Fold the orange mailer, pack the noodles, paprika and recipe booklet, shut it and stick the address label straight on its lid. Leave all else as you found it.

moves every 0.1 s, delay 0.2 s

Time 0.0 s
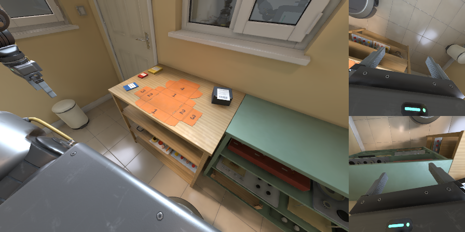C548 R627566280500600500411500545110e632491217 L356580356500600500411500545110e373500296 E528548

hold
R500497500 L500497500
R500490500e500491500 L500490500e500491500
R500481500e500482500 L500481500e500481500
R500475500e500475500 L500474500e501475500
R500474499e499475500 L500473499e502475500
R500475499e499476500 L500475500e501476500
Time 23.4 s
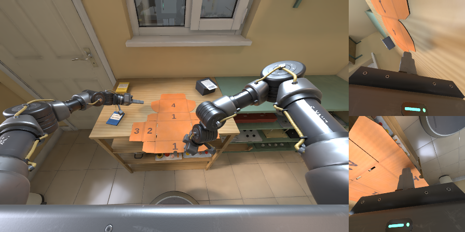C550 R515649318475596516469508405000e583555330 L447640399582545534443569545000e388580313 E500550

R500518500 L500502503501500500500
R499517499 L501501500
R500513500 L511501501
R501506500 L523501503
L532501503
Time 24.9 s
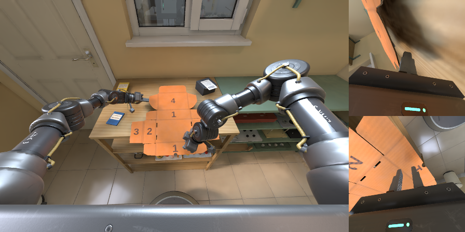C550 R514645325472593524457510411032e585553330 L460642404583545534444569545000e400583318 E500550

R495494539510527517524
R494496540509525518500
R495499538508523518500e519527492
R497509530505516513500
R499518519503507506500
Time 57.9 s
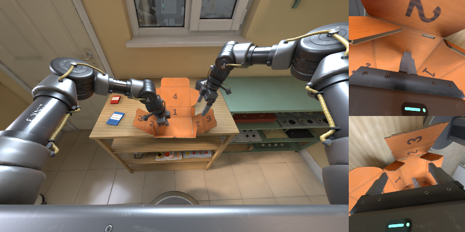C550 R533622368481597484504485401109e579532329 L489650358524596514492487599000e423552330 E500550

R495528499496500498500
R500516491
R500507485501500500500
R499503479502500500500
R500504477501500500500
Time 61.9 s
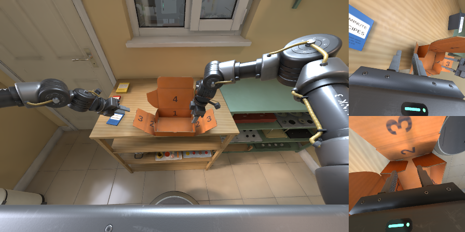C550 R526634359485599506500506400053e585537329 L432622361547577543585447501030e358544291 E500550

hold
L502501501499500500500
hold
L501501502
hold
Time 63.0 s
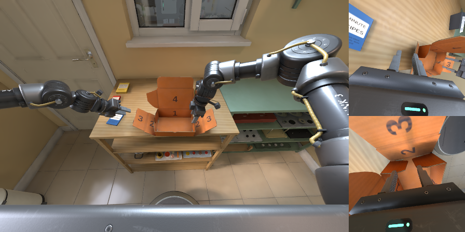C550 R527634359485599506500506400053e585537329 L433629360547577543585447501030e359548293 E500550

L528502502500500501500
R503510500499500500492 L532485502500500502508e518487520
R503511499502501499500 L534475502500500504500e523478523
R503512499506501499484 L535476501500500505510e526476524
R503511499508501500500 L537480502500500505500e533478527
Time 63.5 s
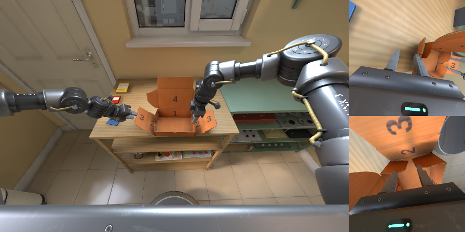C550 R527635359486599507500508400045e586538329 L446630360545578543586449501038e367548302 E500550

R503509499509501500493 L539484502500500506512
R503509498508501500500 L541491502500500506500
R502508498508501500500 L542497501500500506510
L537508500500500506500
R501507497501500500500 L530514500500500506500
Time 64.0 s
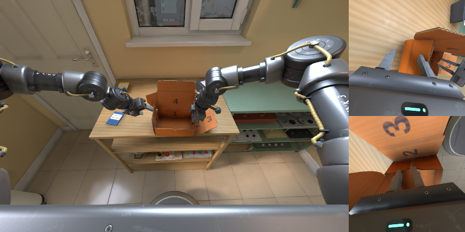C550 R527636358486596523498523403027e588538328 L465623360537582543591458501070e386538315 E500550

L517513500
hold
R500507497
L500501500
hold
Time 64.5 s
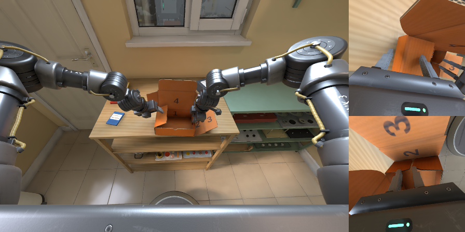C550 R528636358486596525498525403027e589538328 L473626360533584543593463501070e396539321 E500550

hold
R501507496 L508511500499500502500
L514522501499500504500
R501507496 L514530501500500505500e529514513
L508530501500500505500
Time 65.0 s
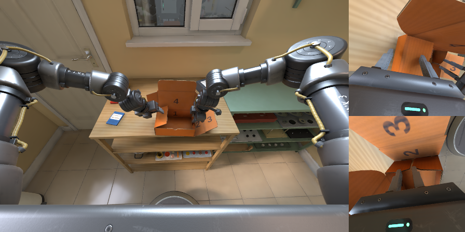C550 R528636358486596525498525403027e589538328 L476630360531585542594465502070e401541323 E500550

L501528500500500505500
L499525500500500506488
L497522501500500508500
L497519501499500511473
L497515501499500513500
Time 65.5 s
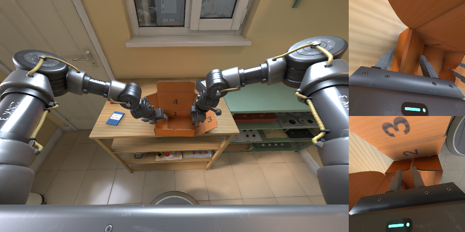C550 R527635357486596525498525403028e589538328 L478642360523587543597474502061e410547327 E500550

L496512500500500515479
L493508501501500517500
L494503500501500516490
L494501501501500511489
L495500501501500506490
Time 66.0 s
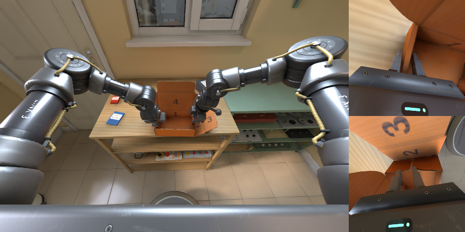C550 R527635357486596525498525403028e589538328 L475647360500590543600499501021e427546330 E500550

L497500501502500501492
L498500501
hold
hold
hold
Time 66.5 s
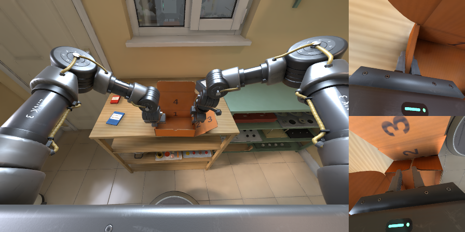C550 R527635357486596525498525403028e589538328 L473647360498590544600502500009e427545330 E500550

L498502502
L498505502
L498508502
L498510502e509505501
L498513502e510506501
L498517502
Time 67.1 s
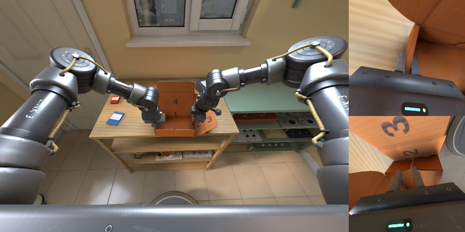C550 R527636358486596525498525403027e589538329 L473647361499590544600501500009e427546331 E500550

R501507499 L497519502
L497519502
L498518502
hold
hold
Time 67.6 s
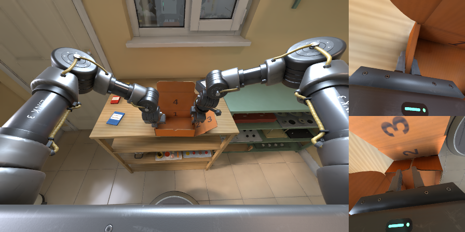C550 R527636358486596526498526403027e589539329 L473648361499590543600501500009e427546331 E500550

L498517503
L498518503e505520502
Le502523501
L498519503
hold
hold
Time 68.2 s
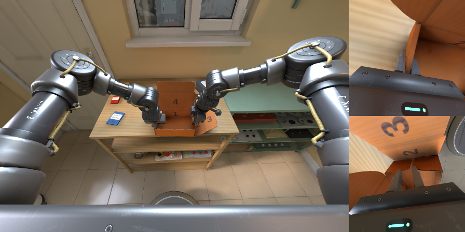C550 R527636358486596526498526403027e589538329 L473648361499591542600501500009e425549331 E500550

hold
R501506499496500500500 L498515503504499502504
R501504500493500500500 L498511503
R501503500491500500500 L499507503
R501502500492500500500 L499502503
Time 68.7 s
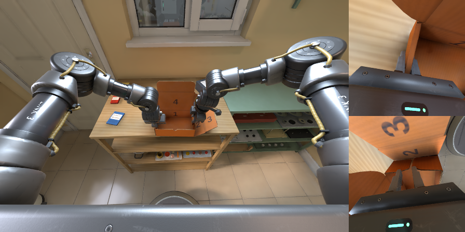C550 R527635358486596522498522403027e588538329 L473649360499591542600501500013e425549330 E500550

L500499503
R501503500497500500500 L501497503
L501497502
hold
L500501501501499500500
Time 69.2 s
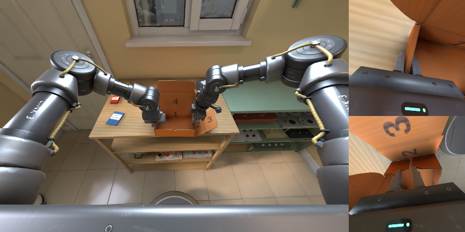C550 R528635357486598515498515401028e588538328 L473647360497590544600503501013e426547330 E500550

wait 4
L500501500
L499501500
hold
L499501500
hold
hold
R500503500498500500500
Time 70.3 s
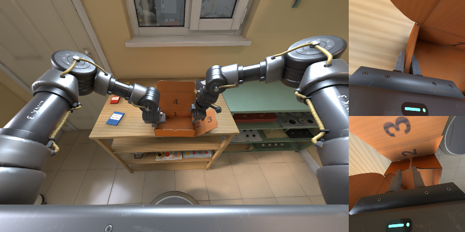C550 R528635357486598515498515401028e588538328 L473647360497589545600502502014e426548330 E500550

R500502499496499500500 L500501500500500500494
R500502499496499500500 L499501500
hold
hold
hold
hold
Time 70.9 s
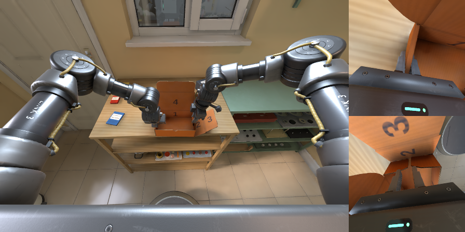C550 R528635357486598511499511401028e588538328 L473647360498589545600501501009e425548330 E500550

L498502502
L498505502
L498508502
L498512502
L498515502
L497518501
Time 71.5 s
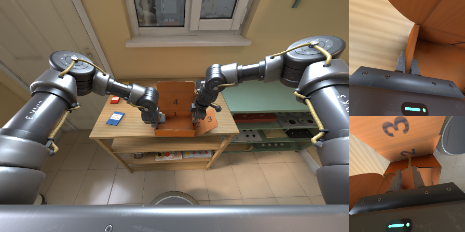C550 R527635357486598512499511401028e587538329 L473647360499589545600501501009e425548330 E500550

L497520502
L497519502
hold
hold
hold
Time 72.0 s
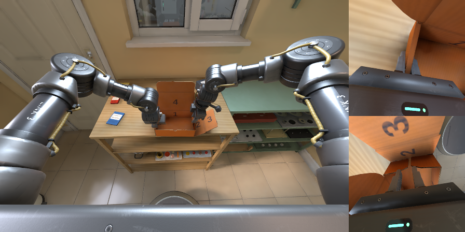C550 R527635358486598512499512401028e587538329 L473649360499590543600501501010e424550331 E500550

L497516503503499502500
R501500500 L497515503503499502497
R504486499 L498512503503499501497
R513474498501497500507e517477491 L499509503504499500495
R532472499512487504500e551477478 L499505502504499499500
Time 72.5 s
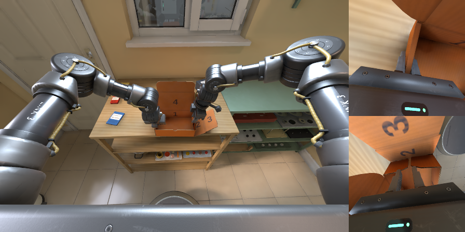C550 R528635357486598511499511401028e588537329 L473649360499591542600501501009e424549331 E500550

R550481497522476507511 L500503502
R557487496527469507500
R553490498527467503497 L501502502
R542494504524464498500 L501503502
R531498508521461493494
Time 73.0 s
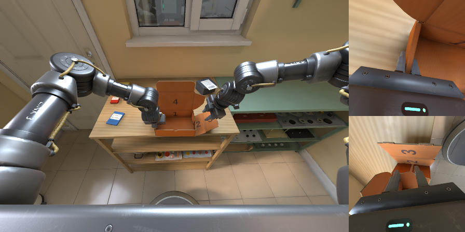C550 R547624355471590532529540413039e622534311 L473648359499590543600500501009e424549330 E500550

R527501510521459490500e532512470
R528502510523459489497
R528501510524461489500e524517473
R526501509522465489500e520517476
R516501506515478493500
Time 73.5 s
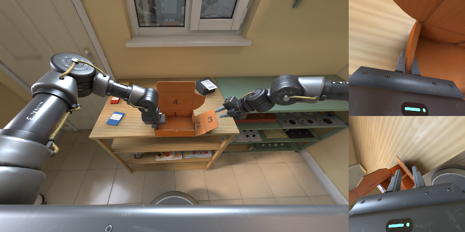C550 R563623359457580541576557469030e640542295 L473649359499590543600500502009e424549330 E500550

R505500503506491497500
R499500501501498499500
L500503502502500499500
hold
hold
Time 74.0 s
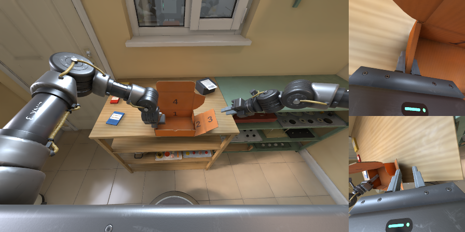C550 R569622361452577542585553501030e643544291 L473648359499590543600500501009e424549330 E500550

hold
hold
hold
R499500499
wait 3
R498520503500499500500
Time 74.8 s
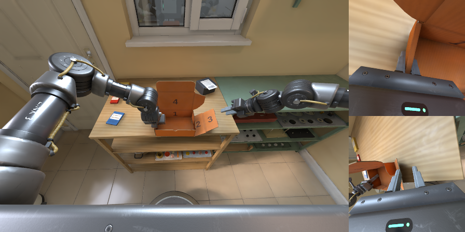C550 R569622360452577542585553500030e643544291 L473648359500590543600499501009e424549330 E500550

R495537504500498501500
R487538503
R478523502500500500503
R471500500500500498500e484498520 L500503502
R468483499500500497505e482485520
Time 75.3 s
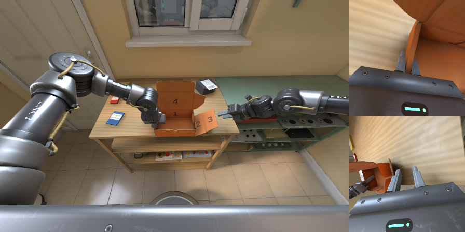C550 R565634361451577541585553502030e639551296 L473648359500590543600500501009e423549330 E500550

R467474500500500496500e481479520
R465475500500500496509e477478522
R462477502500500495500
R461485501500500494513
R458491501500500494500
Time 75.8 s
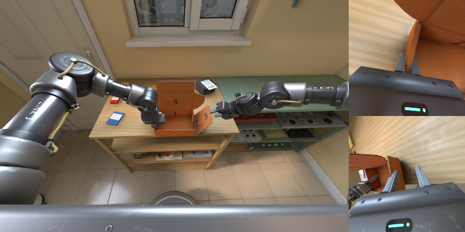C550 R549626361455579541587549502047e629542307 L473648359500590543600499502009e423549330 E500550

R459497500500500494510
R464507500500500494500e455492527
R469515500500500494500
R476522500500500495500
R480527499500500495500
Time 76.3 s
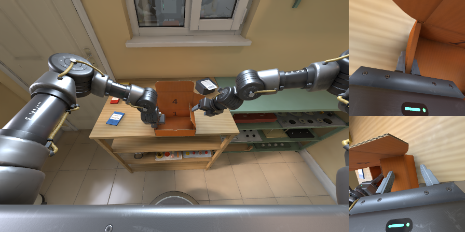C550 R530624361464583542592539502070e607537321 L473648359501590543600498502009e423549330 E500550

R488530500500500495500
R493530500500499495500
R498527500500500495500
R501524500500500495487
R502520500500500493500e480505507
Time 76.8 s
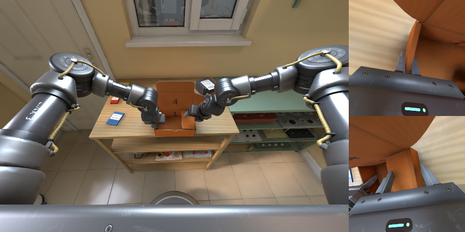C550 R523637360471586542595531502070e596545327 L473648359500590543600499502009e424549330 E500550

R502518501499500490473
R503515501500500486500
R505513501500500484474
R506508501501500484500
R505503500501500485490
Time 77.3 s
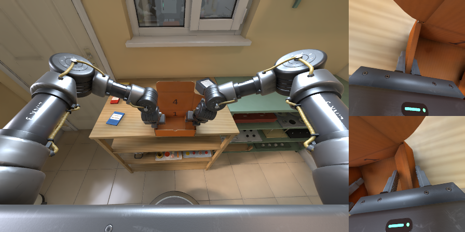C550 R525646360486589542599514502038e582546330 L473649359500590543600499502009e424549330 E500550

R507502500501500488490
R507503501501500493490
R508504501501500497490
R507504501502500497490
R506504501501500497490
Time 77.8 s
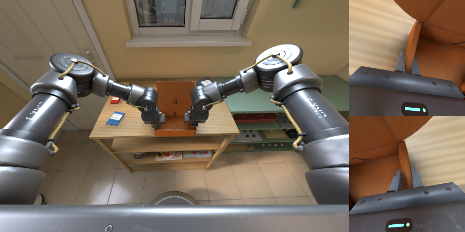C550 R527646360500590544600499502021e574544332 L473649359500591542600500502009e424549330 E500550

R504504501500500497492
hold
R501505501
R501507501
R501511501
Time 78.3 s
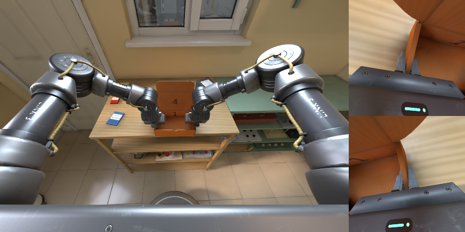C550 R528646361501589545600498502009e574544332 L473649359500591542600500502009e424549330 E500550

R501514501
R501516500e498516501
R501516500e499518501
R501518500e499521501
hold
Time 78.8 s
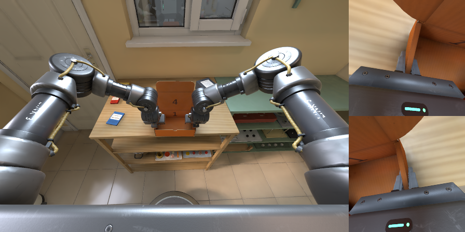C550 R528648361501589545600499502010e575547332 L473648360499591542600500502009e424549330 E500550

hold
hold
hold
hold
R501511502503500499497
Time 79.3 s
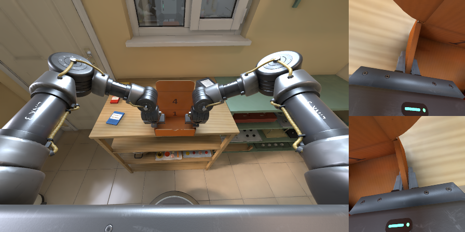C550 R528648361501590543600498502009e576548332 L473648360499591542600500502009e423549330 E500550

R500508503503500500495
R500504503503500501500
R500502503503500502500
R499501503
hold
R499498503 L502500503
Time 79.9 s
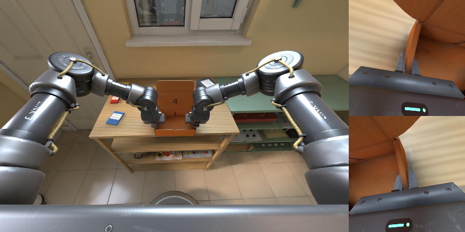C550 R528647360500590544600500502009e577548332 L473647359499590543600500502009e424549330 E500550

R499495502 L501496502
R491495497 L493496497
R481497490500501501500 L484497491501501500500
R475498485 L477499487500502500500
R475499486 L477500488
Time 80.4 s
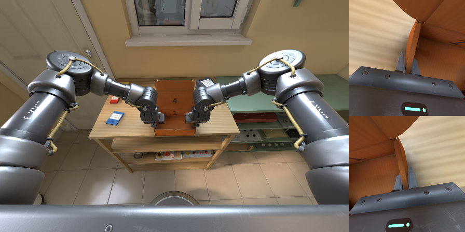C550 R526646359499589546600500502009e574547331 L471646358499589545600500502009e420547329 E500550

R483500491 L486501492
L496501497500501500500
R500500499500500501500
hold
hold
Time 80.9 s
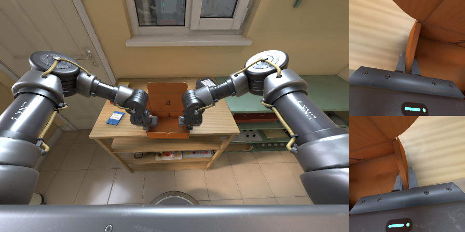C550 R519646355500589546600500500009e567548332 L464646355500589545600500501009e414547328 E500550

hold
B504500501
B516500503
B532500507
B546500511
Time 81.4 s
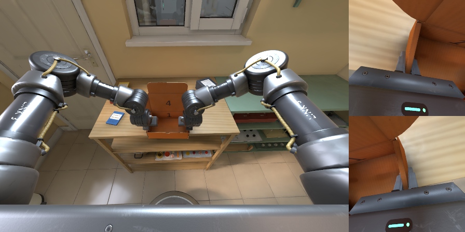C550 R519646355500589546600500500009e567548334 L464646355500589545600500500009e414547330 E500550

B552501512
B549501512
B539500509
B525500504
hold
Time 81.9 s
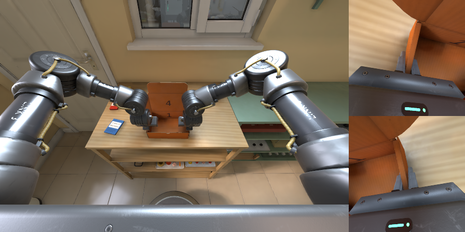C550 R519647354500589545600500500009e567548332 L464647354500590544600500500009e414547327 E500550

hold
L501498497
hold
hold
hold
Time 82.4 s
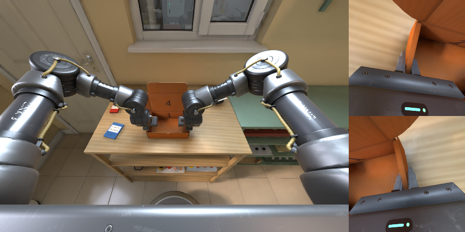C550 R519646355500589546600500500009e567548332 L464646355500589545600500500009e414547328 E500550

hold
hold
R500501499500500500510 L500501499500500500510
R500503500500500500523 L500503500500500500523
R500504500 L500504500
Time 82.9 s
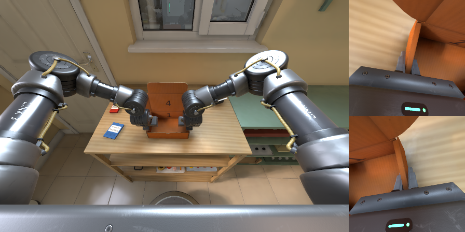C550 R518646355500589546600500500009e567548332 L464646355500589545600500500009e414547328 E500550

R500500499 L500500499
R501482492 L500482492
R500460486 L500460486
R500445482 L499445481
R504445480e502448491 L495445479e499451491
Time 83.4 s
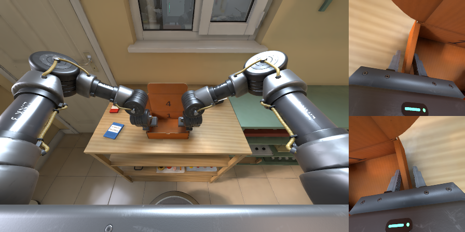C550 R519643353500589545600500500032e567543331 L464643352500590544600499500032e414542327 E500550

R529460485500500500500e524456489 L475460483500500501500
R556478491 L453478489
R574493496 L441490496
R571497498 L441492504
R547500498 L444494515501499500500
